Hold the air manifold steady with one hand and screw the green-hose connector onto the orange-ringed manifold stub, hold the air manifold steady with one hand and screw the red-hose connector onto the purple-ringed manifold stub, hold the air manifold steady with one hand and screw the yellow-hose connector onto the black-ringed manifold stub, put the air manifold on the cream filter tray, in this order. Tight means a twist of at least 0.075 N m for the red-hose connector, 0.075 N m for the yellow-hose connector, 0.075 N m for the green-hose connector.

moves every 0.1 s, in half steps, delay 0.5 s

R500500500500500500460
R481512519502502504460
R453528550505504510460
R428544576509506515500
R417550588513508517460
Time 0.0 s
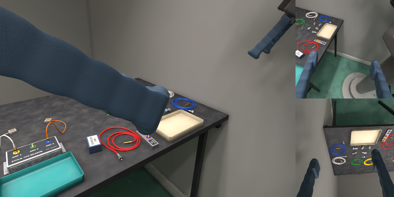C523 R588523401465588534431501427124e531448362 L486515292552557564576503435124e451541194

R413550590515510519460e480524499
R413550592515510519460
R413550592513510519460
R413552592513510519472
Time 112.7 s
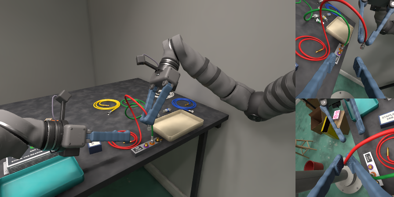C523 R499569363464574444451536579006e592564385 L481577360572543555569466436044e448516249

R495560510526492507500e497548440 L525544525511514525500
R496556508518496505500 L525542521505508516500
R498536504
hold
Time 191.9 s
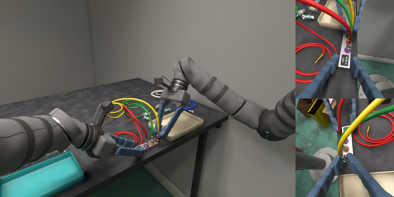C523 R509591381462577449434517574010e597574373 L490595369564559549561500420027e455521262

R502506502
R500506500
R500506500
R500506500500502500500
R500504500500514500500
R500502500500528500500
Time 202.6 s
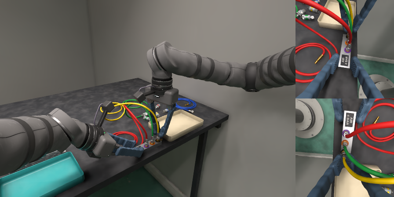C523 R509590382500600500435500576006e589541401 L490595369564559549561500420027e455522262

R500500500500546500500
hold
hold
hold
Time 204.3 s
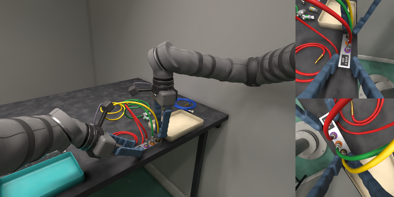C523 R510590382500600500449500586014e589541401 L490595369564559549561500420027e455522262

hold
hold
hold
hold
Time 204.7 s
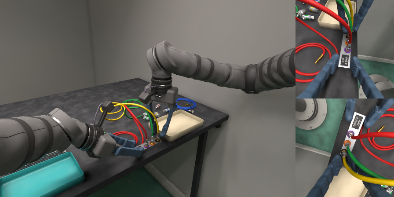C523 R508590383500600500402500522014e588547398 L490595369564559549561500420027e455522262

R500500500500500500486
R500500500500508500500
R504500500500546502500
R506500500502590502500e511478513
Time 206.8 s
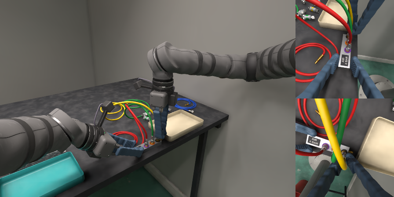C523 R510590380501600500540500592006e589535404 L490595370564558550561500421027e455522262

R501500510500376500500e505522490
R498500508500366500500e501528488
R498502508500364500500e499532486
R496500508500364500500e495530486
R494500506500364500500e493532484
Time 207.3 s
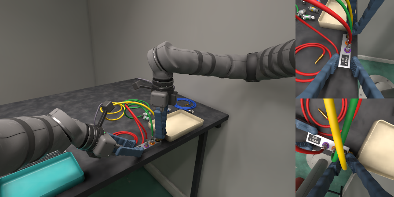C523 R510590381501600500518500598014e589536403 L490595369564558549561500421027e455522262

R492500506502364500500e489532483
R492500504502364500500e487534481
R492500502502372498500e485532481
R494502500500410498500
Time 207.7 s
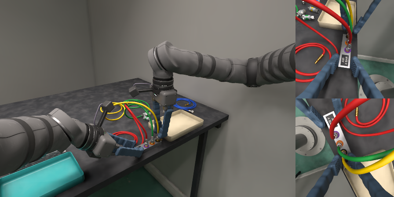C523 R509590382500600500441500581014e589541401 L490595369564559549561500420027e455522262

R496502500500454500500
hold
hold
hold
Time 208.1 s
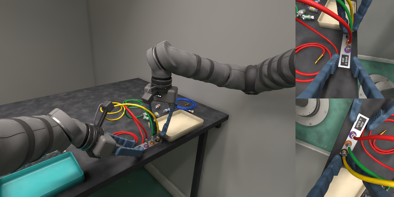C523 R508590383500600500401500512014e587546398 L490595369564559549561500420027e455522262

R500500500500502500486
R500500500500508500500
R504498500500546500500
R506500500500590500500e507474516
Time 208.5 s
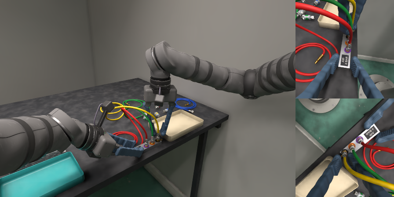C523 R508590383500600500400500492014e587548397 L490595369564559549561500420027e455522262

R508500498500622500500e511468519
R508500496500632500500e509468519
R506500494500634500500e509468517
R506498494500636502500e507468516
R504498492500636502500e505470514
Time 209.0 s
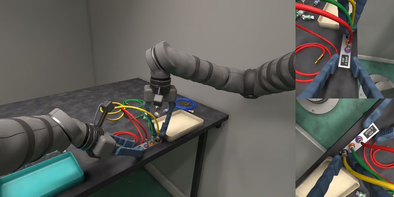C523 R508590383500600500400500507014e588546398 L490595369564559549561500420027e455522262

R502498492500636502500e503472512
R500498492500636500500e499474512
R498498494500628500500e497476510
R498498496500590500500
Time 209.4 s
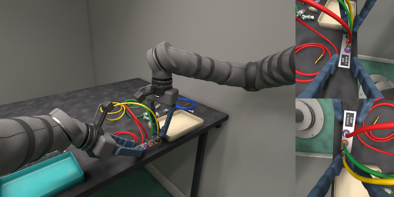C523 R509590382500600500435500576006e589540401 L490595369564559549561500420027e455522262

R500498500500548502500
hold
hold
hold
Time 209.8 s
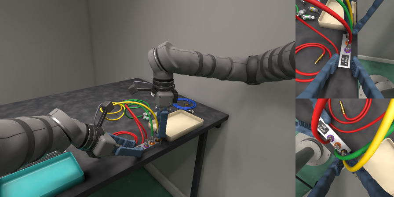C523 R510590380501600500511500599006e589536403 L490595369564558550561500421027e455522262

R500500500500500500500
hold
hold
hold
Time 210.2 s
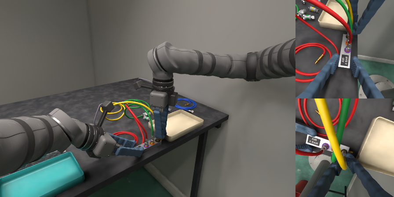C523 R510590380500600500540500592006e589535404 L490595370564558550561500421027e455522262

R500500500500500500500
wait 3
R500500500500500500510
R500498502500498500508
R500498504500490500500
R500498506500452500500
R502500508500410498500
R500500508500378498500e501522490
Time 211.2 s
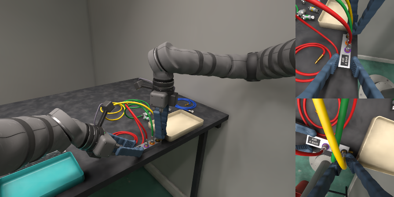C523 R510590380500600500541500591006e589535404 L490595370564559549561500421027e455522262

R499500510500366500500e501528488
R498500508500364500500e499530486
R496500508500364500500e497528486
R494500506502364500500e491530485
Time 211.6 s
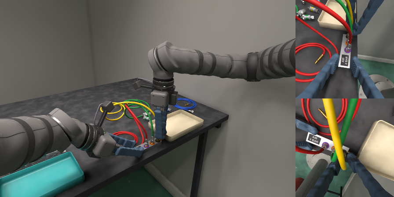C523 R510590380500600500518500598014e589535403 L490595369564559549561500420027e455522262

R492502506502364498500e489532483
R492500504502364498500e487534481
R492500502500372498500e487532481
R494500502500410500500
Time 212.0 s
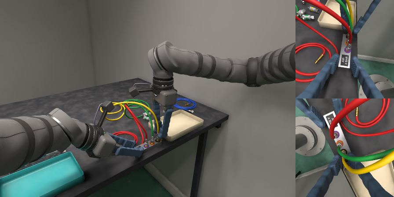C523 R509590382500600500441500581014e589540401 L490595369564559549561500420027e455522262

hold
hold
hold
hold
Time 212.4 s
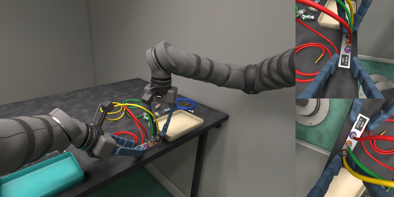C523 R508590383500600500401500512014e587546398 L490595369564559549561500420027e455522262

R500500498500500500486
R500500500500508500500
R504500500500546500500
R506500500500590500500e509476515
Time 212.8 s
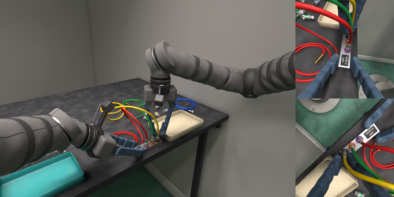C523 R508590383500600500400500492014e587548397 L490595369564559549561500420027e455522262

R508500498500622500500e511470517
R508498496500632500500e511468517
R508498494500636500500e509468517
R506498494500636502500e507468516
R504498492500636502500e505470514
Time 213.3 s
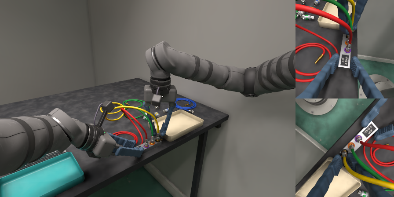C523 R508590383500600500401500515007e587545399 L490595369564559549560500420027e455522262

R502498492500636502500e503472512
R500498492500636500500e499474512
R498498494500628500500e497476510
R498498496500590500500
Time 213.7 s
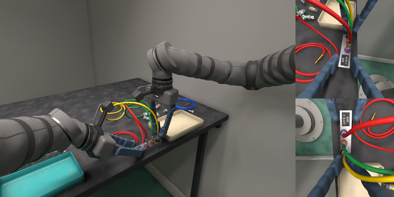C523 R510590382500600500443500582006e589540401 L490595369564558549561500420027e455522262

hold
hold
R500498504500504502500
hold
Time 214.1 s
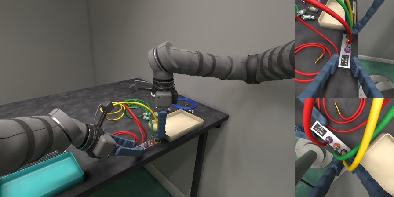C523 R510590380501600500520500598006e589536403 L490595369564558550561500421027e455522262

hold
R500500500500500500500
hold
hold
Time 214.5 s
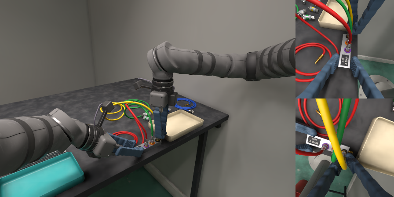C523 R510590380501600500540500592006e589535404 L490595370564558550561500421027e455522262

hold
R500500502500498500510
R500498502500498500508
R500498504500490500500
R502498506500454500500
R502500508500410498500
R502502508500378498500e501522490
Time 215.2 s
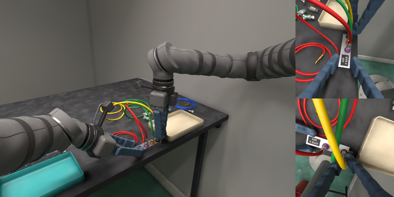C523 R510590380500600500540500591006e589535404 L490595370564559549561500421027e455522262

R498500508500366500500e499528488
R498500508500364500500e499530486
R496500508502364500500e497528486
R494500506502364500500e493530486
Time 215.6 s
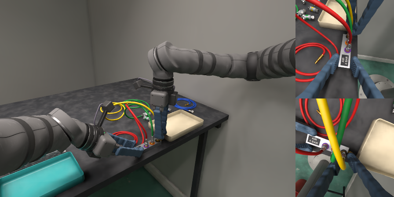C523 R510590381500600500526500597014e590535404 L490595369564559549561500420027e455521262

R492500504500366500500e491532483
R492500504500366498500e489532481
R492502502500372498500e487532481
R494500502502410500500
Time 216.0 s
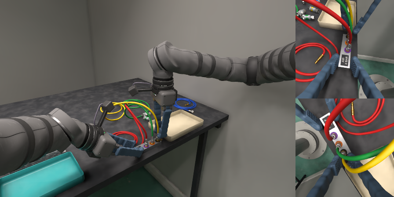C523 R510590382500600500449500586014e589540401 L490595369564559549561500420027e455521262

R496500500502454500500
R500500502502486500500
R500500500
hold
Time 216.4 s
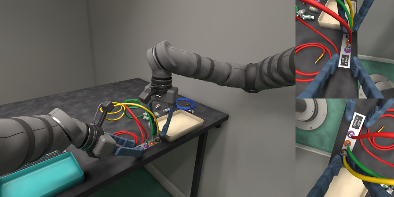C523 R508590383500600500402500522014e587546398 L490595369564559549561500420027e455521262

R500500500500500500486
hold
R500500500500504500500
R502500500500538500500
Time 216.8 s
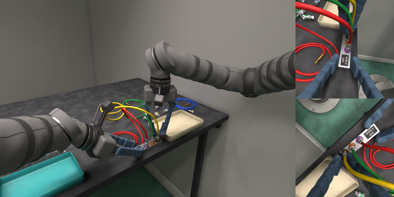C523 R508590383500600500400500492014e587547398 L490595369564559549561500420027e455521262

R506500500500582500500e509480513
R508500498500618500500e511470517
R508500496500632502500e511470517
R508500494500634502500e509468517
R506500494500636500500e507470514
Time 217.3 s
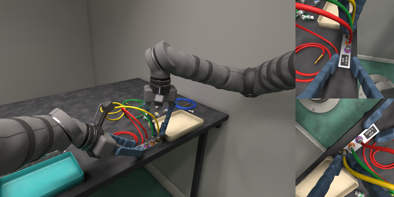C523 R508590383500600500400500498006e587547398 L490595369564559549560500420027e455521262

R504500494500636500500e503470514
R502500492500636500500e501472512
R500500492500636502500e501474512
R500500492500632502500e499476510
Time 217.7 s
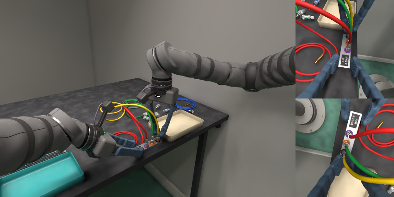C523 R509590382500600500425500566006e589541401 L490595369564559549560500420027e455522262

R498498496500598502500e500484506
R500498500500554500500
R500498502500520500500
hold
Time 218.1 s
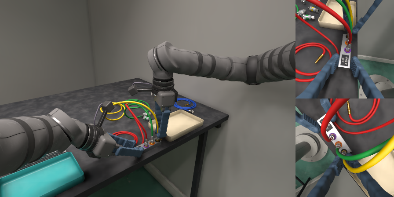C523 R510590381500600500497500600006e589536403 L490595369564559550561500421027e455522262

hold
R500498504500498500510
R500498504500490500508
R500498506500452500500
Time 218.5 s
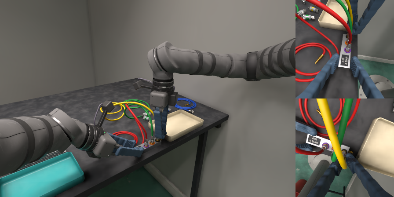C523 R510590380500600500539500592006e589534404 L490595370564559550561500421027e455522262

R502500508500410500500
R500502508500378500500e503522490
R500502508500368500500e501528488
R498500508500364500500e497530488
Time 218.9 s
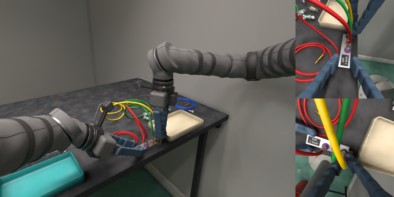C523 R510590380500600500539500592007e589534404 L490595370564559550561500421027e455522262

R496500508500364498500e495528486
R494500506502364498500e491530485
R492500506502364500500e491532483
R492500506500364500500e491532483
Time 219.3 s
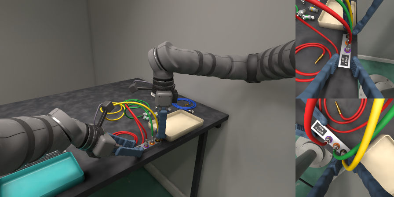C523 R510590381500600500478500598014e590537403 L490595369564559549561500420027e455522262

R492500504500372500500e489532481
R494500502500410500500
hold
hold
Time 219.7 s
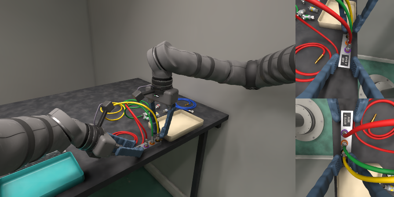C523 R509590383500600500413500550014e588543400 L490595369564559549561500420027e455522262

R500500500502498500500
hold
R500500500500500500486
hold
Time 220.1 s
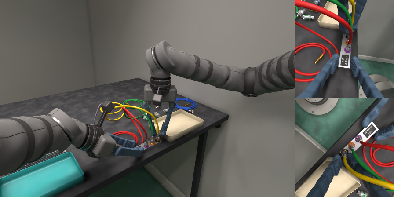C523 R508590383500600500400500493014e587547398 L490595369564559549561500420027e455522262

R500500500500508500500
R502500498500546500500
R506500498500590500500e507476514
R508500498500622500500e511470517
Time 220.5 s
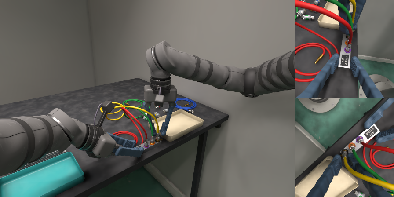C523 R508590383500600500400500492014e587547398 L490595369564559549561500420027e455522262

R508500496500634500500e509468517
R508500494500636500500e507468516
R506500494500636500500e505470514
R504500492500636500500e503472514
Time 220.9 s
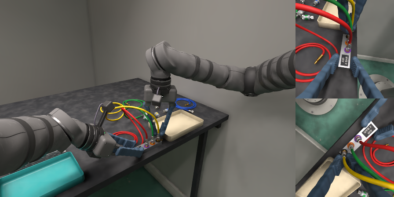C523 R508590383500600500401500515006e588545399 L490595369565559549560500420027e455522262

R502500492500636500500e501472512
R500500492500636502500e499474512
R498500494500628502500e499478510
R498500496500590502500
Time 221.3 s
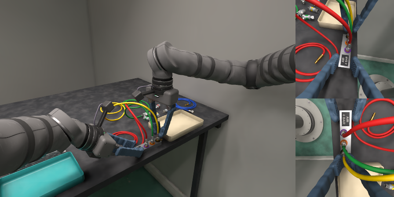C523 R509590382500600500443500582006e589540402 L490595369564559549561500420027e455522262

R500498500500546500500
hold
hold
hold
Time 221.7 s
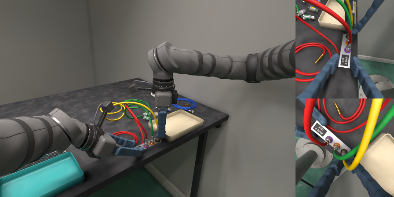C523 R510590380500600500520500598006e589535404 L490595369564559550561500421027e455522262

R500500504500500500510
R500498504500492500508
R500498506500454500500
R501498510500408500500
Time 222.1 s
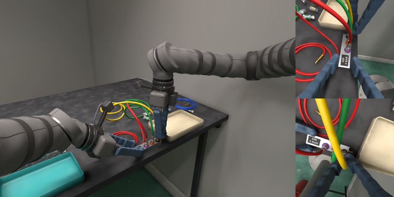C523 R510590380500600500540500592006e589534404 L490595370564559550561500421027e455522262

R500500508500376500500e503524490
R500502508500366500500e501530488
R498502508502364500500e497532486
R495500510502364500500e495528486
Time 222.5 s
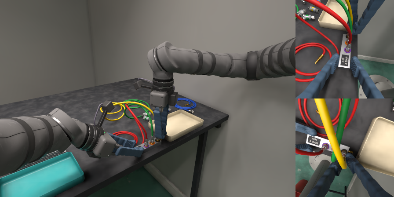C523 R510590380500600500533500594015e589534404 L490595369564559550561500421027e455522262

R494500508502364498500e493530486
R492500506500366498500e489530483
R492500504500366498500e489532483
R492500502500372500500e489532481
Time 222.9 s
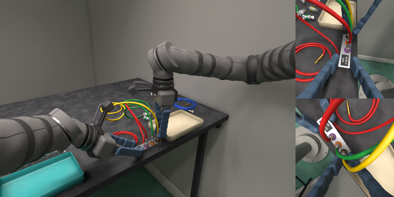C523 R510590382500600500458500591014e590538402 L490595369564559549561500420027e455522262

R494500500500410500500
R496502500500454500500
hold
R500500500
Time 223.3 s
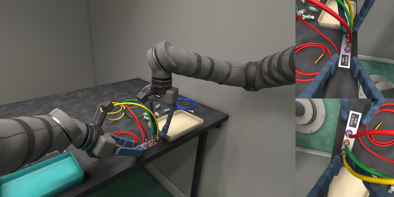C523 R508590383500600500405500532014e588544400 L490595369564559549561500420027e455522262

hold
R500500500502500500486
R500500500
R500500500500508500500
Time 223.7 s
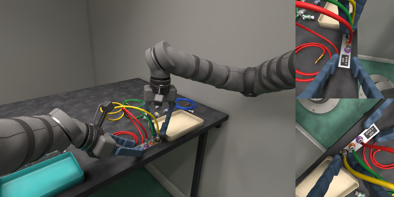C523 R508590383500600500400500492014e587547398 L490595369564559549561500420027e455522262

R504500500500546500500
R508500500500590500500e509476515
R508500498500622500500e511470517
R508500496500634502500e511470517
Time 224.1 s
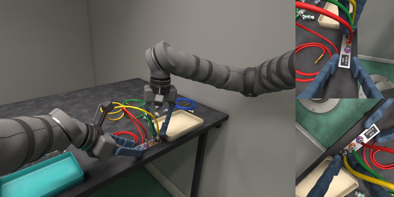C523 R508590383500600500400500492014e587547398 L490595369564559549561500420027e455522262

R508498494500636502500e509468517
R506498494500636502500e507470514
R504498494500636500500e503472514
R502498492500636500500e501472512
